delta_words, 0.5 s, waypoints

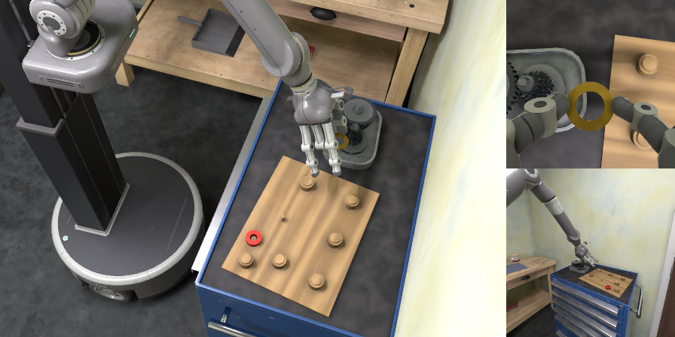R 208 1086 789, 50 84 -19, -36 0 -93, 42, tips 0 -34 175, 30 103 173, 0 31 178, -30 101 174. Base. Camera 1210, 0 84 54, 100 0 0

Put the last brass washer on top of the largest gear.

R right 55 up 6 away 105 ccw 9 close 15t500507499i500506496m500488497r500498501 B500500500
